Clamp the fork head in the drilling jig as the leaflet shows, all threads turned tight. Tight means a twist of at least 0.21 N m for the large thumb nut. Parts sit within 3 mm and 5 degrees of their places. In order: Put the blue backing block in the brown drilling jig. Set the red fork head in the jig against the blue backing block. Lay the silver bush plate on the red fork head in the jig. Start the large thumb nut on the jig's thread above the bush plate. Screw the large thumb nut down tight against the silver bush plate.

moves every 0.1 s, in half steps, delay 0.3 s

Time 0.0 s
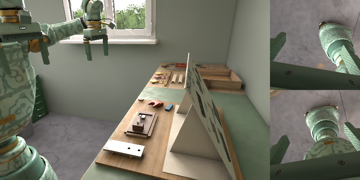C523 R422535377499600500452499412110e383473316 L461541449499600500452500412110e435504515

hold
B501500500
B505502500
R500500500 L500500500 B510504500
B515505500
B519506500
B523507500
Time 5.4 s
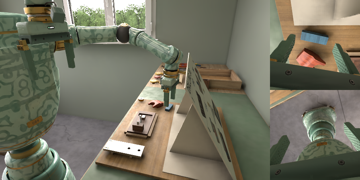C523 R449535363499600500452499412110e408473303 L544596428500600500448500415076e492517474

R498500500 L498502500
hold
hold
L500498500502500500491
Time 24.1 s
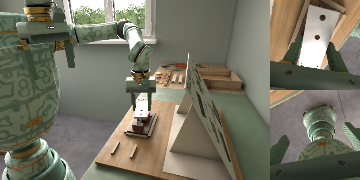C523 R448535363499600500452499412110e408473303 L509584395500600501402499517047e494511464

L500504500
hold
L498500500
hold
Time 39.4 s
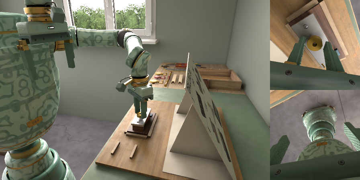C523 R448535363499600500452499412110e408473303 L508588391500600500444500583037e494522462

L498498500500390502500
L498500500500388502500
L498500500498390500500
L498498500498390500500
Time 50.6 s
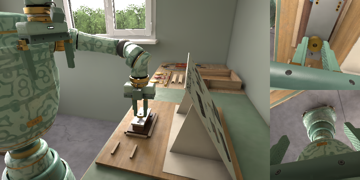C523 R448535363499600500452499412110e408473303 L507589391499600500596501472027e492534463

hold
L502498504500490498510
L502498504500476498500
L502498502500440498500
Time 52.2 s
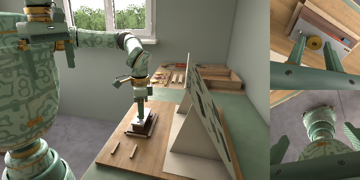C523 R448535363499600500452499412110e408473303 L508588391500600500488500599037e494525463

L498498500498390500500
L498498500498390500500
L498500500498390500500
L500498500498392502500
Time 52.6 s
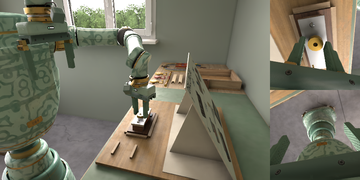C523 R448535363499600500452499412110e408473303 L508588391500600500419500558037e494520462

L500498500498390502500
L498498500500388500500e500474492
L496500500500388500500
L498498500498392500500
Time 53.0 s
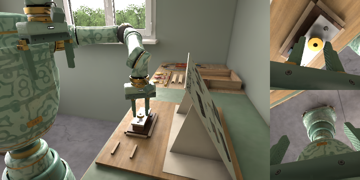C523 R448535363499600500452499412110e408473303 L508588391500600500402500480037e495516461

L500500500498392500500
L500500500500390502500
L498498500500388502500e498470490
L498498500498388500500
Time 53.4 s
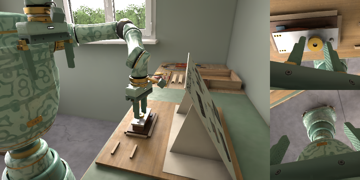C523 R448535363499600500452499412110e408473303 L508588391500600500450500414037e494511460

L498498500498398500500
L498498500500438500500
L500500500500478500500
L500500500
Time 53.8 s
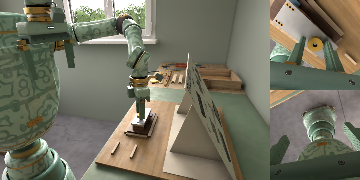C523 R448535363499600500452499412110e408473303 L508588391500600500530500405037e494506458

hold
L498498500500502500493
L498498500500512500500
L498500500500528500493
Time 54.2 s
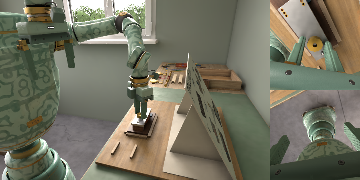C523 R448535363499600500452499412110e408473303 L508588391500600500548500412037e494504457

L500500502500560500500
L500500502502592500493
L500500502502608498500
L500500502500610498500
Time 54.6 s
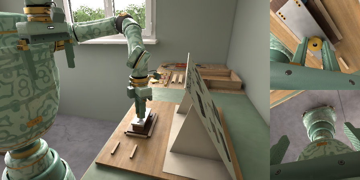C523 R448535363499600500452499412110e408473303 L508588391500600500533500406027e494505457

L500500502500608500500
L500500502502610500500
L500500502502610500500
L502500502502610500500
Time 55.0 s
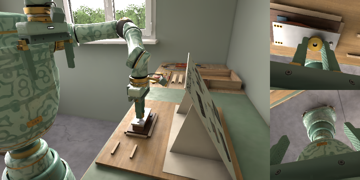C523 R448535363499600500452499412110e408473303 L508588391500600500455500411027e494510460

L502500502502610498500
L502500502502610498500e500514502
L502500502502608498500
L502500502502610498500
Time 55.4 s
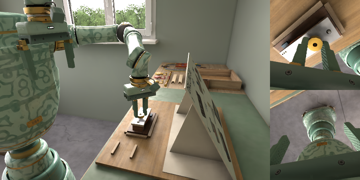C523 R448535363499600500452499412110e408473303 L508588391499600500403499474027e495515461

L502500502502612498500
L502500502502612498500
L502500502502608498500
L502500502502610498500
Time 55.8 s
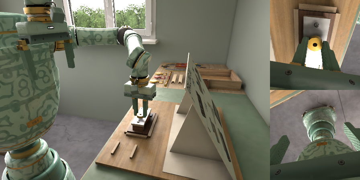C523 R448535363499600500452499412110e408473303 L508588391499600500416500554027e494519462

L502500502502610498500
L502500502502610498500
L502500502502610498500
L502500502502610500500
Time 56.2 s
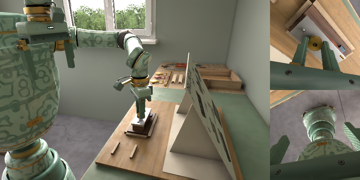C523 R448535363499600500452499412110e408473303 L508589391500600500483500598027e494524462

L502500504502610500500
L502500504502610498500
L502500504502612498500e498510500
L502500504502610498500
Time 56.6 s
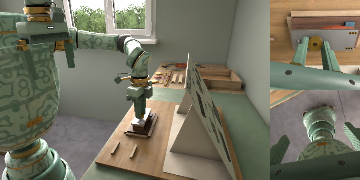C523 R448535363499600500452499412110e408473303 L507589391499600500561501579027e494528463

L502500504504610498500
L502500504504600498500
L504500504502564498500
L504500504500524498500
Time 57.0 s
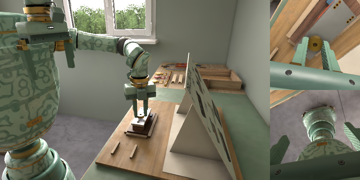C523 R448535363499600500452499412110e408473303 L507589391499600499600501507027e493532463

hold
hold
L504500504502484498510
L504500504500466498500
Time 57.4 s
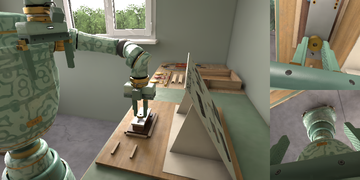C523 R448535363499600500452499412110e408473303 L507589391499600499595500468027e493534463

L500498502498434498500
L496498500500404500500
L496498498500392500500
L498500498498392500500
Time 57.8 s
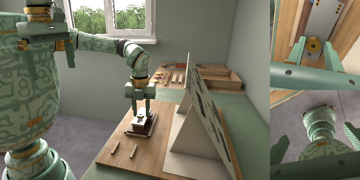C523 R449535363499600500452499412110e408473303 L508589391500600500599500487037e493533463

L500498500498390500500
L500498502498390500500
L498498500498390498500
L498500498500392500500
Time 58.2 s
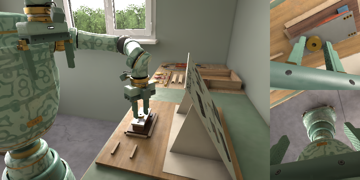C523 R448535363499600500452499412110e408473303 L508589391500600500578500562037e493530463

L498498498500390500500e504474496
L498498500498390500500
L498498500498390500500
L500500500498388500500
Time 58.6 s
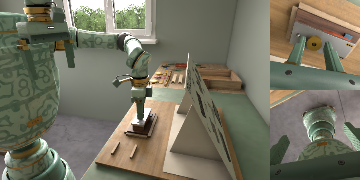C523 R448535363499600500452499412110e408473303 L508589391500600500507500600037e494526463

L500500500498390500500
L498500500498390500500
L498498500500392502500e502476492
L498498500500390502500
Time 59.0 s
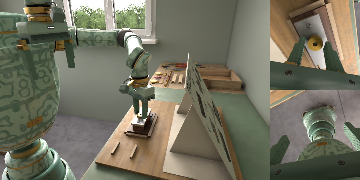C523 R448535363499600500452499412110e408473303 L508589391500600500430500572037e494522462

L498498500498390500500
L498500500498392500500
L500498500500390500500
L498498500500390500500
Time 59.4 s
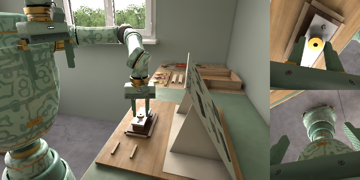C523 R448535363499600500452499412110e408473303 L508589391500600500400500496037e495517461

L498498500498390500500e500474490
L498500500498398500500
L500498500500436500500
hold
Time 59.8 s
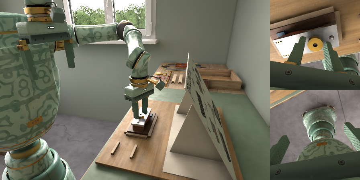C523 R448535363499600500452499412110e408473303 L508589391500600500435500424037e495513460

hold
hold
L498500502500518500493
L498500502500542500500
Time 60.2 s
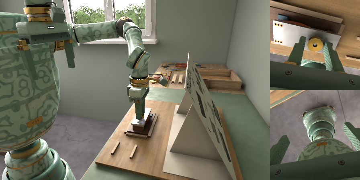C523 R448535363499600500452499412110e408473303 L508589391500600500469500405037e494509459

L500500500500572500500
L500500500500596500493
L500498502500608500500
L500498502502612500500
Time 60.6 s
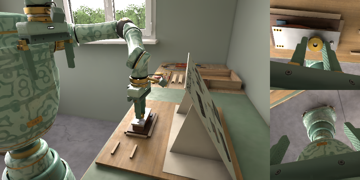C523 R448535363499600500452499412110e408473303 L508589391500600500449500414030e494511459

L500500502502612498500
L500498502502610498493
L500498502502610500504
L502498502502610500500
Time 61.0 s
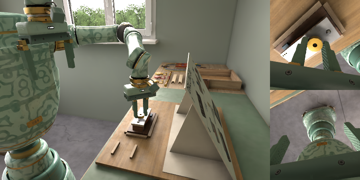C523 R448535363499600500452499412110e408473303 L508589391500600500403500478029e495515461

L502498502500608498500
L502498502500610498500
L502498502502610498500e498514504
L502500502502610498500
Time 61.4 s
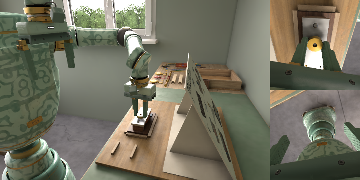C523 R448535363499600500452499412110e408473303 L508589391500600500418500557029e494520462

L502498504502610498500
L502500504502602500500
L502500504502564500500
hold
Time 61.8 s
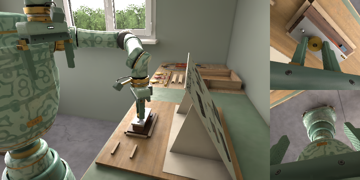C523 R448535363499600500452499412110e408473303 L507589391500600499487501599029e494524463

hold
hold
L502498502502544498500
L502498504502588498500
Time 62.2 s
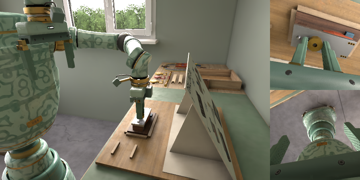C523 R448535363499600500452499412110e408473303 L507589391499600499526501597029e494527463

L502498504502604498500
L502498504502608498500
L500500504502608498504
L502500504502604498500
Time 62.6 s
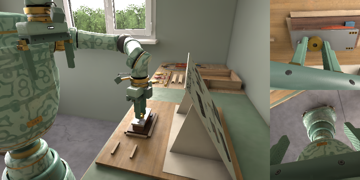C523 R448535363499600500452499412110e408473303 L507589391499600499563501578029e494528463

L502500502504604498504
L502500502504600498500
L502500502502566500504
L502500502500524500504
